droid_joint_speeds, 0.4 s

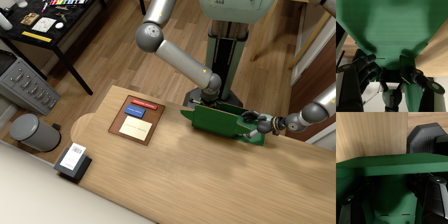R joints 85 8 -121 94 -59 -7 -1, 434 -14 840, -1 0 -100, -100 6 1, 67, tips 0 -40 145, 23 42 146, 0 44 146, -23 44 146. L joints 72 55 -111 94 -32 27 -60, 451 174 866, -10 -70 -71, 99 -16 1, 73, tips 0 47 145, 23 -44 147, 0 -44 147, -23 -44 147. Torso joints 834. Base. Camera 914 12 1774, -43 -22 -88, -29 95 -9

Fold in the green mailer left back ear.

[0.00, 0.01, 0.00, 0.01, 0.00, 0.00, 0.00, 0.42, 0.000, -0.015, -0.002, 0.000, 0.008, -0.001, 0.000, 0.007, -0.002, 0.000, 0.007, -0.002, -0.12, -0.09, 0.02, 0.13, 0.29, -0.17, 0.26, 0.43, 0.000, 0.000, 0.000, 0.000, 0.000, 0.000, 0.000, 0.000, 0.000, 0.000, 0.000, 0.000, -0.001, 0.000, 0.000, 0.000]
